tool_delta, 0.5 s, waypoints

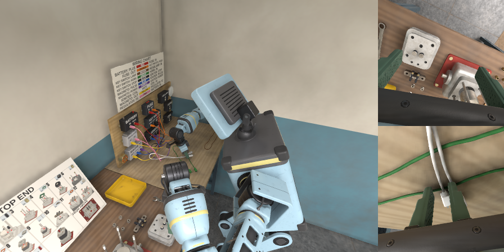R 15 851 1012, 34 93 12, -34 1 94, 23. L -25 641 426, 0 100 0, -19 0 -98, 110. Base. Camera 870, 2 52 85, 100 -4 0

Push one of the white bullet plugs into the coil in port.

R500501499499473499500 L500500500 B500500500
